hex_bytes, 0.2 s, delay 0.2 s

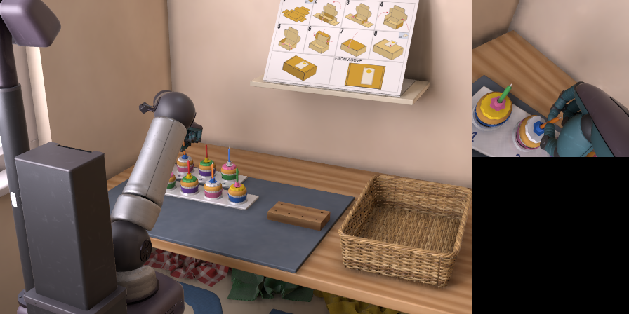R -174 741 1937, 2 100 6, 43 -7 90, 0, tips 18 37 106, 19 53 107, 6 45 62, -11 43 56, -22 42 51. Camera 830, -1 37 93, 100 2 0

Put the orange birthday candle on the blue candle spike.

800800800800800800F027FE7BC8147F184D8028007F981E8087F2814800800800
